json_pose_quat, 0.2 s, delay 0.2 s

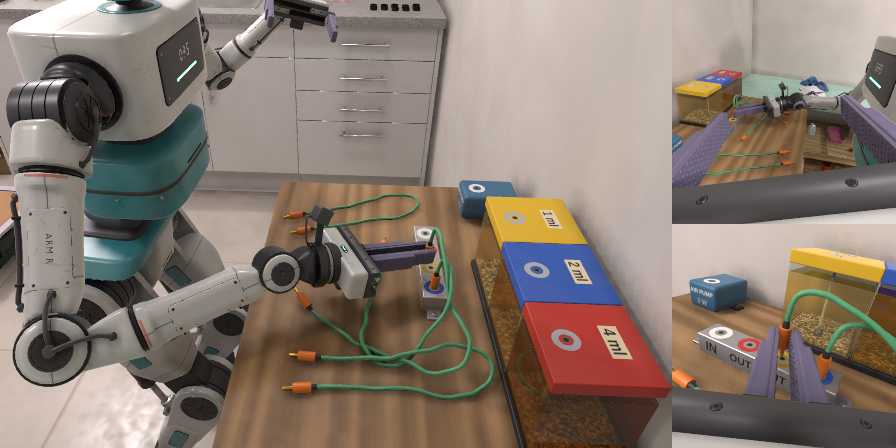R 574 -172 67, 88 45 -16, 46 -89 1, 12. L 311 280 306, 19 -98 -7, -95 -20 24, 128. Base. Camera 482 -857 603, -7 81 -58, 100 9 1
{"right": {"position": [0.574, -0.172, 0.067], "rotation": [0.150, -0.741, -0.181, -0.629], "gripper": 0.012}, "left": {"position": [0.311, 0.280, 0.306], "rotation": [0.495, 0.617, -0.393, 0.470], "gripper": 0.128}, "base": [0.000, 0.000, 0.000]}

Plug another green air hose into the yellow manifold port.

{"right": {"position": [0.580, -0.175, 0.049], "rotation": [0.156, -0.721, -0.171, -0.653], "gripper": 0.000}, "left": {"position": [0.312, 0.279, 0.306], "rotation": [0.495, 0.617, -0.392, 0.469]}, "base": [0.000, 0.000, -0.001]}
